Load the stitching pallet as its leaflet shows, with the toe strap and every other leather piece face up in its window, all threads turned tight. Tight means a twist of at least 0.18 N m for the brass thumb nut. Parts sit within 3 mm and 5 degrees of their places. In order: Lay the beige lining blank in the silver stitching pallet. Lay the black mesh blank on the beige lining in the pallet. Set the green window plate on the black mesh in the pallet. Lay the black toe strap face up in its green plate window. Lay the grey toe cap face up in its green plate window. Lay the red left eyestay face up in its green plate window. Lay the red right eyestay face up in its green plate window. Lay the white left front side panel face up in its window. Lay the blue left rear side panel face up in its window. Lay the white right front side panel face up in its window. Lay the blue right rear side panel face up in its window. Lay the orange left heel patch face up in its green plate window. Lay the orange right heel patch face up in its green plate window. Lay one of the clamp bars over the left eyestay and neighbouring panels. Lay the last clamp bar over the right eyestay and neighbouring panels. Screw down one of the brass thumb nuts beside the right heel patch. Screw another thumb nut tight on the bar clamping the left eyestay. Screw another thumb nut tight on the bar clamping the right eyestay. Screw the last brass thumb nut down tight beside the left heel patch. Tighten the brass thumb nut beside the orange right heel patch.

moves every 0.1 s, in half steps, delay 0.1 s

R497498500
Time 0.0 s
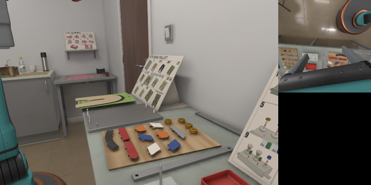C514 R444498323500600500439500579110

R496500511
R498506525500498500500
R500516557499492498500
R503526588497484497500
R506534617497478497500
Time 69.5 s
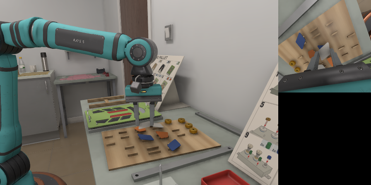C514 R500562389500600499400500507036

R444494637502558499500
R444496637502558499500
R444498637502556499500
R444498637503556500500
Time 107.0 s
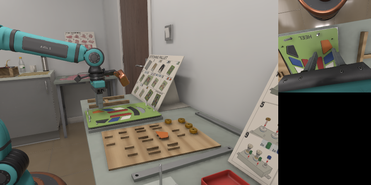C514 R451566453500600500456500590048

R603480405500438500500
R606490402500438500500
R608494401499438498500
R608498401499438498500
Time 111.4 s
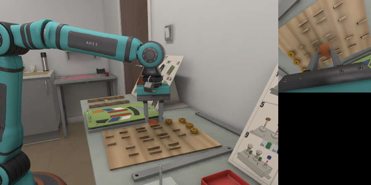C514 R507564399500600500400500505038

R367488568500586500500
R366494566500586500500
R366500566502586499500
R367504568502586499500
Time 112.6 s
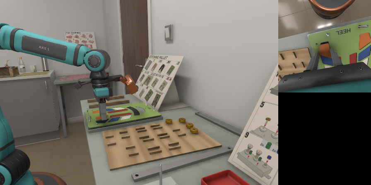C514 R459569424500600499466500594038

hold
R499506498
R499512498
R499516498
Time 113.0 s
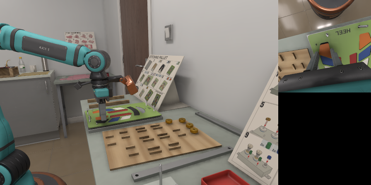C514 R459570424499600500466500594038

R498514501
R498510501
hold
hold
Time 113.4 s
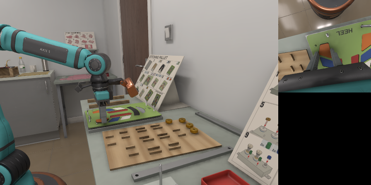C514 R459572424499600500466500594038

hold
R497498500
hold
hold
R497498500499500498510
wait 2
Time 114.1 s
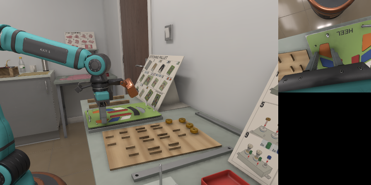C514 R459573424500600500466500594048

hold
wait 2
R498482501
R502462499502500499500
R506428492
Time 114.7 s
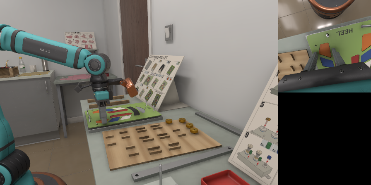C514 R459572424500600499466501594048

R518404480
R538396461
R557404443
R576428425501498502500
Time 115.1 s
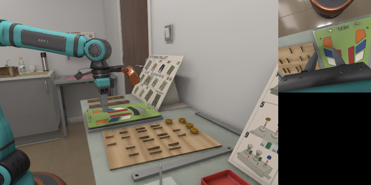C514 R463557420501600500466500594048

R588452412
R596474406
R599488403
R601494402
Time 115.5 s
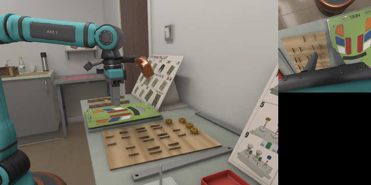C514 R477550406500600501465499594048

R601498402
R598498402
R598498402
R598498402
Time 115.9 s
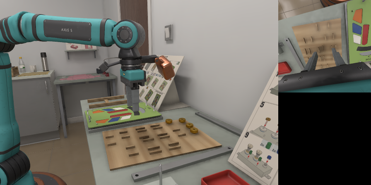C514 R494549390500600501465499594048

R599498403
R599502403499498498500
R599506403
R596520406
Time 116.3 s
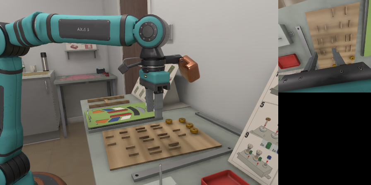C514 R511549374500600501465499594048

R591538410
R576566425
R558586442
R533582465
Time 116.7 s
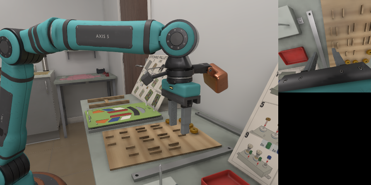C514 R525557360500600501465499594048

R516566482
R503538495
hold
hold
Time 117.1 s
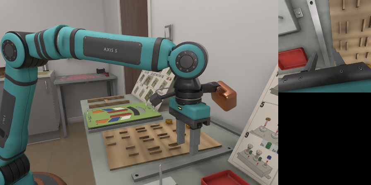C514 R529568357500600501465499594048

hold
hold
R500518497500500500483
R503538495
R503548495
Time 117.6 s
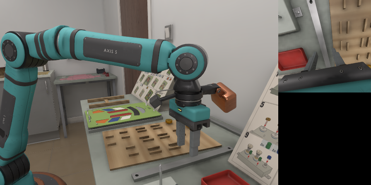C514 R529569356500600501465499594036

R502544496
R499530498
R497520500
hold
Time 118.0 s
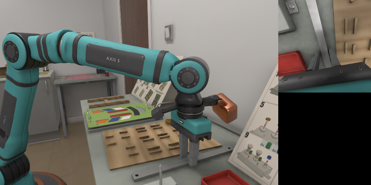C514 R529577356500600501465499594031

hold
hold
hold
R498496501500500500483
hold
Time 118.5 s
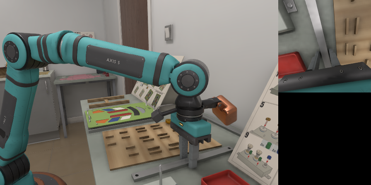C514 R529578356500600501465499594031

hold
hold
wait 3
R497480500
R497460500
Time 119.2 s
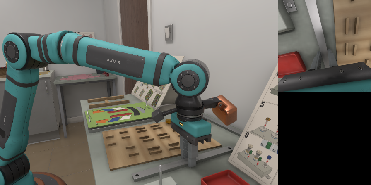C514 R529578356500600501465499594022

R495424504
R490396510
R480380529
R469382551
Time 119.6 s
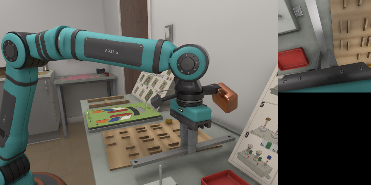C514 R529566357500600501465499594022

R454402579
R442426597
R434454611
R429474618500500500500
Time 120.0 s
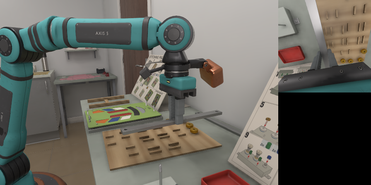C514 R522551369500600500465500594022

R427488622
R427494622
R427494622
R427494622
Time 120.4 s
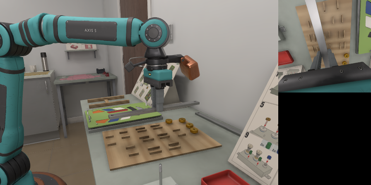C514 R511550389500600500465500594022

R428494624
R427496625
R427496625
R425496623
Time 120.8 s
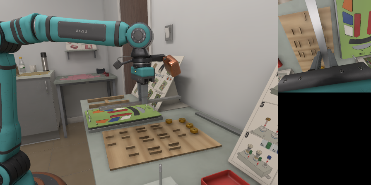C514 R500549409500600500465500594022

R427496622
R427496622
R427496622
R427500622
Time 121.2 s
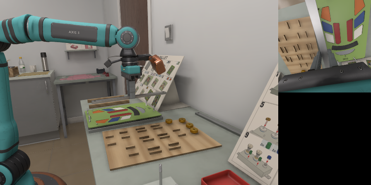C514 R488550429500600500465500594022

R427506622
R430518620
R437542609
R447562590
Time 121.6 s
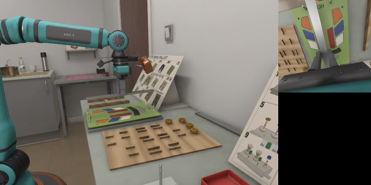C514 R477552449500600500465500594022

R464568560
R480558535
R490536513
hold
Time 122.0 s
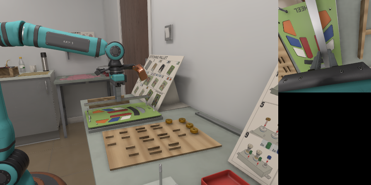C514 R471562459500600500465500594022

hold
hold
R498498501
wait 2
R500500500500502500500
R502502499
